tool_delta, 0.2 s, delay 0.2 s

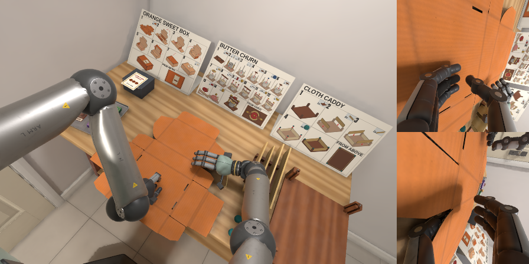R 151 780 431, -85 41 32, -47 -87 -13, 44, tips 0 -32 145, 23 30 147, 0 30 147, -23 30 147. L -14 779 320, 35 72 60, 36 -70 62, 10, tips 0 14 145, 23 -13 147, 0 -13 147, -23 -13 147. Base. Camera 828, 15 79 59, 98 -19 0

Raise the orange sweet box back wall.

R501502499499500498501t500499500i500500500m500500500r500500500 L489491530493500500490t500488495i500508498m500507498r500507497 B500500500
